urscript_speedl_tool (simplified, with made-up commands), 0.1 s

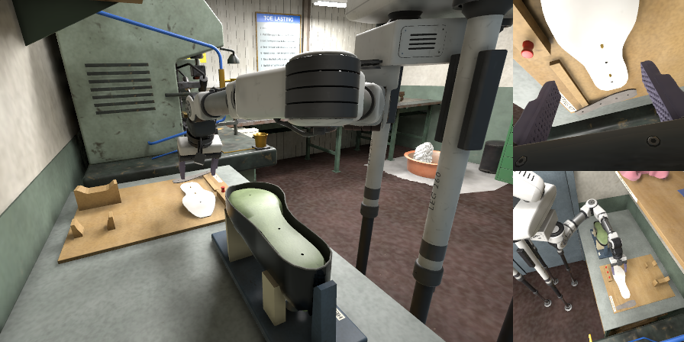R -181 262 739, -22 88 41, -92 -5 -40, 78. Base. Camera 366, -1 34 94, 100 3 0

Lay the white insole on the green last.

speedl(in_tool([-0.033, 0.006, 0.099, 0.00, 0.00, 0.00]), a=5)
rq_move(73)
set_base([0.000, 0.000, 0.00])
